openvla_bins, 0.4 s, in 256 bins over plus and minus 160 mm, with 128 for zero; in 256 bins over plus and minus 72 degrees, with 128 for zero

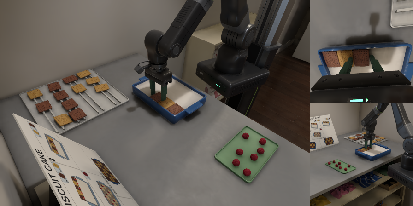R 14 -35 854, 2 81 59, -67 -43 61, 53. Base. Camera 1419, 4 -77 -64

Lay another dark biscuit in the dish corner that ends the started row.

101 115 106 128 127 129 153 128 128 128
